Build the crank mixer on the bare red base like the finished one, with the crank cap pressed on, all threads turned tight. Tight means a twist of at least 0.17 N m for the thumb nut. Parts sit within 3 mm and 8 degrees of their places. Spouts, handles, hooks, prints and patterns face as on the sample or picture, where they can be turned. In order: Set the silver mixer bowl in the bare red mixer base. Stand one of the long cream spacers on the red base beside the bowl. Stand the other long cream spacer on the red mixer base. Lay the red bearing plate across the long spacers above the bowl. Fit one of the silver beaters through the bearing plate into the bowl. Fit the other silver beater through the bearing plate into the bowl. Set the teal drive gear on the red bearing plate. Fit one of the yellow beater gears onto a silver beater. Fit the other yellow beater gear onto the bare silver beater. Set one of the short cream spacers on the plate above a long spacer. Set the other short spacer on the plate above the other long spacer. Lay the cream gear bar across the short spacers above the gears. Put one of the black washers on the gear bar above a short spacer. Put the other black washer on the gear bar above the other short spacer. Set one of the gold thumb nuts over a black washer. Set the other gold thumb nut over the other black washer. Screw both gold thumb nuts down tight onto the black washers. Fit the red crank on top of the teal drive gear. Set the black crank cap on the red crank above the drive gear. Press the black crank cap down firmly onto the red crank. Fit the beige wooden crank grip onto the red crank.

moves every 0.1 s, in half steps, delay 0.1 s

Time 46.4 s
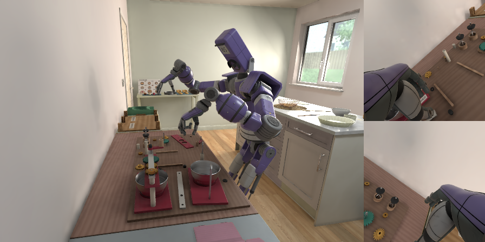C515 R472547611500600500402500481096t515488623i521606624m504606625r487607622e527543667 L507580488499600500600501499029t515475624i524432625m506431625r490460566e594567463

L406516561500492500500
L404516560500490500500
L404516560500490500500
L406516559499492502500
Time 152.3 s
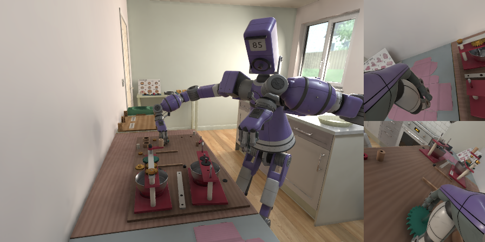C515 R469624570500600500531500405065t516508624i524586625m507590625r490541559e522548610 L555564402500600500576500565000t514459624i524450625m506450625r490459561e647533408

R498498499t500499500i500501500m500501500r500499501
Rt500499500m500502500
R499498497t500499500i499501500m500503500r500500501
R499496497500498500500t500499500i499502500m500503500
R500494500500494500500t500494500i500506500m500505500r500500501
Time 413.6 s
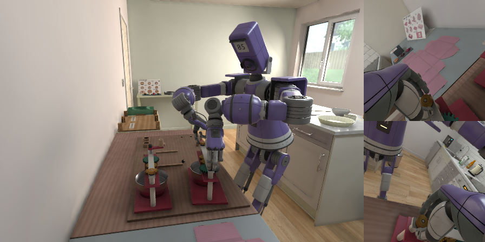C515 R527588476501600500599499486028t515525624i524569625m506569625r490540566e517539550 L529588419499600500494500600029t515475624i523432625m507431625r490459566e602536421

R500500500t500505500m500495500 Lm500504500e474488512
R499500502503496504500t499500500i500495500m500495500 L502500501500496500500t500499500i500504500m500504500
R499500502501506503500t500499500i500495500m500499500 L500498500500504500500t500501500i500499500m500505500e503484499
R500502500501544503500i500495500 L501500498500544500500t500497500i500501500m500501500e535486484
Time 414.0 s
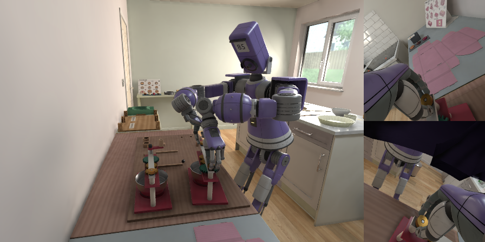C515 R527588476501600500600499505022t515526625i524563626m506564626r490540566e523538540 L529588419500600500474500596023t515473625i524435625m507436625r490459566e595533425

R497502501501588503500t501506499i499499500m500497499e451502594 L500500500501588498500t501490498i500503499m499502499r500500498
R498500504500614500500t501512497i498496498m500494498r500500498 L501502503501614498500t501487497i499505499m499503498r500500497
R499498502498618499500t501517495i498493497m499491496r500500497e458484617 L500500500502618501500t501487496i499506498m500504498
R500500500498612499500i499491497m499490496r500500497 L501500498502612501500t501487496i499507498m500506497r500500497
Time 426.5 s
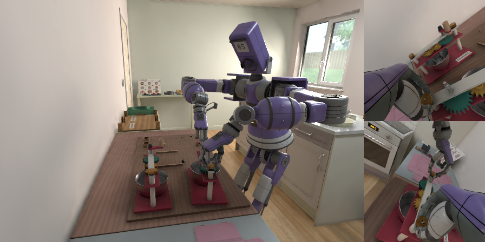C515 R527588476501600500489500401019t515529624i524561625m506564625r490540565e511528572 L529588419500600500600500509019t516470624i524435625m506436625r490460564e628534417

R500498500499550502500i497487496r500500497 L499500502500550500500t501480494i498511497m500510496r500500497
R500498500500548500500m500488495r500500497e504494478 L500498504500550500500t501479492i498513496m499510495r500500497
R500498500500544500500r500500497 L500500504500546500500t500478492i498514496r500500497
R499498502500530500500t502524491r500501497 L502500505502532501500t499478492m500509496r500499497
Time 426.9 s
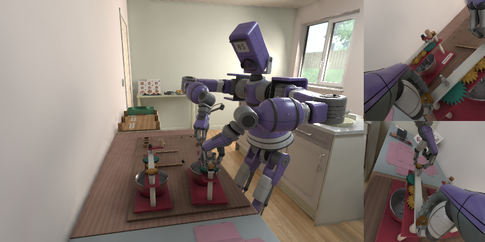C515 R527588476500600500456500410017t516529624i523561626m506563625r490540561e512527568 L529588418500600500597500476018t517468624i523434625m506438625r490460560e625534417

Lr500499497
Rr500501497 L500498504
hold
R500500500500506500500t501522492m500489495r500501498 L500500504501506498500t502479493i499513496r500499499
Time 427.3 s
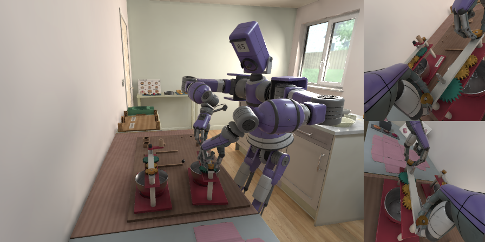C515 R527588476500600500448500415017t516530624i524561626m506563625r490542557e512527567 L529588419499600500594501466018t515468624i523435625m506437625r490459557e624534417

R502500501500538500500t501520493i498489496m500490496 L501500503499538497500t502481493i499511496m500509496
R502500501500574500500t500518494i499490496m500491496r500501499e513498442 L501500503498574499500t502484495i499510497m500508497r500499499
R502500501500596500500t500517495m500491497 L502500501500596500500t503485495r500499499
R502500501500598500500t501516495i498491497m500492497 L504498502502598501500i498509497m500507497e406508519
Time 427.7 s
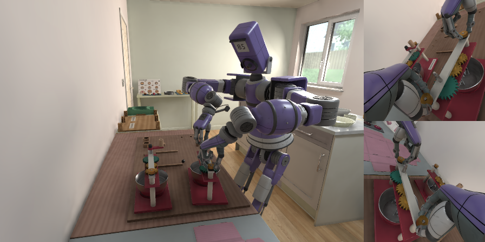C515 R527588476500600500422500437018t515529624i524561625m506564625r490543556e514528558 L529588419500600500578500438018t514469624i524435625m506437625r490458556e615537418

R502498501502568501500 L503498504500570500500t503486496
R504498502502530501500t502515496 L503498504500532500500
Rt502513497i499493498m500493497 Li499509498
Rt501511497i499494498m500494497 Li499508498
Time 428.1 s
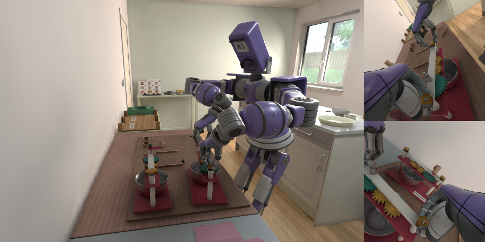C515 R527588476500600500404500472018t515529624i524561625m506564625r490543556e517528550 L529588419499600501547501412019t514470624i523435625m506437625r490457556e606537420

Rt501509498i499494498m500494498 Lt503488496i500506498m500505498
R502500501500496500500t500504499i499498499m500498499 L504498502499496497500t501495499i500502499m500502499
R503500499500490500500t500499500i499500500m499500500 L502498501499490497500t500501500i500499500m500499500
R502500501500456500500t500499500i500501500m500501500 L503500499498456499500t500501500i499499500m500499500
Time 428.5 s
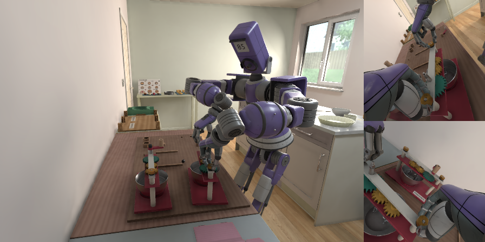C515 R527588476500600500404500472019t515529624i524562625m506565625r490543556e517528551 L529588419499600501548501412019t514470624i524435625m506437625r490457556e606537420

R502500501500418500500t500498500i500501500m500501500e475492570 L503500499498416499500t501501500i499498500m500498500
R501498503500398500500t500498500i500502500m500502500 L504500500498398499500t501502500i500497500m500498500
R499498502500400500500t500496500i500504500m500503500e478494581 L502500501499398502500m500499500
R499500502498404499500t500497500m500503500 L500500500499404502500i500498500m500500499
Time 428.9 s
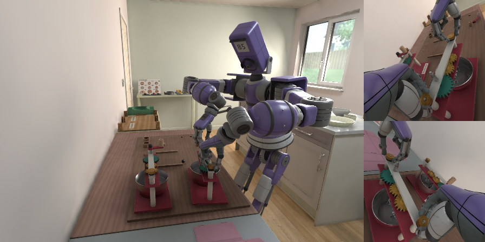C515 R527588476500600501427500431024t515527624i524565626m506567626r490543556e513527561 L529588419501600500582499443025t514472624i523433625m506433625r490457556e618536418

R500500500498410499500t500499500e491488549 L500500500499410502500e539480497
R500500500499412497500i500502500r500498504 L499498502499412502500i500501500
R497498501500416500500r500499505 L499498502499416502500t500501500m500499500r500501503
R496500500498418499500m500499500r500499505 L499498502501418503500r500502505
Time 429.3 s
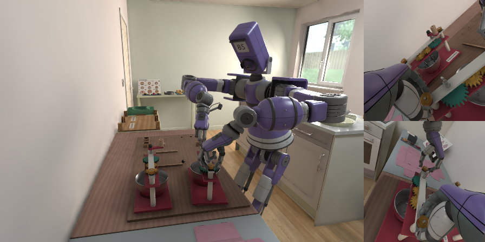C515 R527588477500600501491501400029t515524624i524568626m506569626r490542558e511526572 L529588419501600499599499512027t514474624i523431625m506433625r490457556e627532417

R496500498498422499500r500499506e499530493 L498500499499420502500
R498500499500416500500r500499505 L498500499499414502500
R501498498500408500500e507544459 L497500501500408500500r500500501
R501502498501398498500r500500502 L497500501500400500500t501501500r500500503
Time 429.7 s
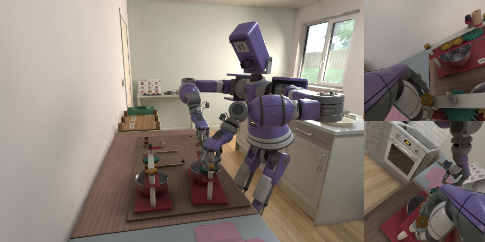C515 R527588477500600501547501412029t515525624i524569626m506569626r490540565e511534568 L529588419500600500576500565028t514474624i523432625m506432625r490459560e620532417

R499500497498392499500 L498500499500392500500r500501504
R501502498498384499500e534516394 L500500500500386500500i500499500r500501504
R501500498500380500500 L499500502499382497500
R500498500501396503500t500504500i500495500m500495500 L499500502499396497500t500496500i501503500m500503500r500500502e409498535
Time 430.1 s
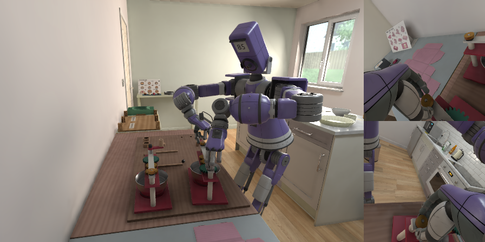C515 R527588476501600500592499460029t515525624i524569626m506569626r490540566e515539554 L529588419499600500520500598028t515475624i523432625m506432625r490460564e607533420

R502498501501438503500t500505500i500494500m500494500 L499500502499438497500t500495500m500504500
R499500502501480503500i500494500m500494500 Li500504500
R499502502501498503500t500499500i500494500m500494500 L501502503501498498500t500501500i500504500m500504500
R500500500502508501500i500499500m500497500 L502502501500508500500i500504500m500499500
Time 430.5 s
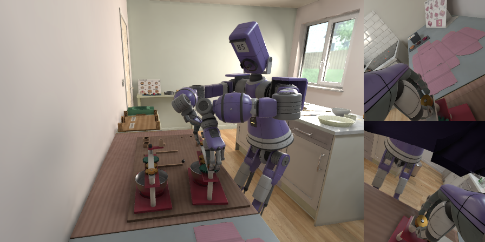C515 R527588476501600500600499507021t514527625i524564626m506563626r490540566e523538540 L529588419500600499473501596023t515472624i524435625m506435625r490460566e594533425

R498502499502542501500t501507499i499496499m500498499r500500499 L500502500500540500500t500496499i500501500m500501500
R497502501500574500500t502514497i499494498m500496498r500500497e458502580 L500502500500574500500t501489498i499503499m500503499r500500498
R498500504499590502500t502518495i499491497m500494496 L501500503502590501500t501487497i499504498m500505498r500500497
R499500502500594500500r500500497 L503498499502594501500t501487497i499505498m500505498r500500497
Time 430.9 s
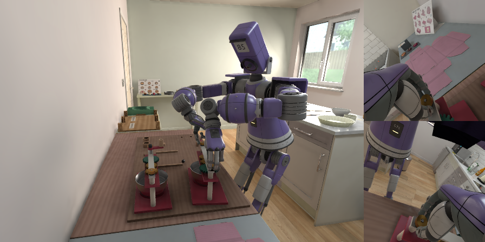C515 R527588476500600500596500473018t514529624i524563626m506562626r490540564e516538552 L529588419500600499506501600020t516471624i524437625m506436625r490460565e604532421

R501500503498594499500t504515496i498491497m500492496r500500497e468486591 L503500499500592500500t500487496i499506498m500506497r500500497e582496478
R501498503498582499500 L503498499500582500500t500486496r500500497
R504498502498548499500r500500497 L503498499500550500500t499486496r500500497
L501498498i499507498r500500497
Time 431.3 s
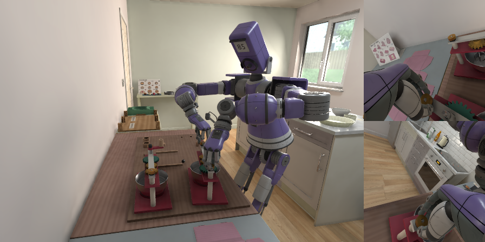C515 R527588476500600500565500424018t513529624i524563626m507562625r490541561e512535566 L529588419500600500561500579019t517470624i524437625m507436624r490460561e617532418

R502498501498504499500t505515496r500501497 Lt498487496r500499497
Li499506498m499506498r500499497
Lt498491498i499504499m499504499
R502498501500510500500t506515496r500501498 L501498498500510500500t498488497i499505499m500505499r500499499
